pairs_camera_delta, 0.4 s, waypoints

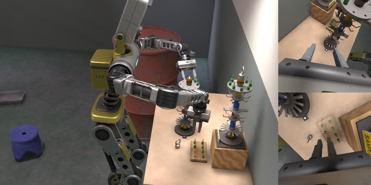R 301 192 1758, -1 85 52, 93 20 -32, 16. L 298 -71 1980, 19 95 -25, -97 13 -23, 56. Base. Camera 1205, 1 -86 -52

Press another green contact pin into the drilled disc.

R: position x=-2 y=+47 z=+16 rotation rx=-0.2 ry=+0.2 rz=+0.1 | L: position x=+0 y=+0 z=+0 | base forward=+0 left=+0 turn_left=+0.0
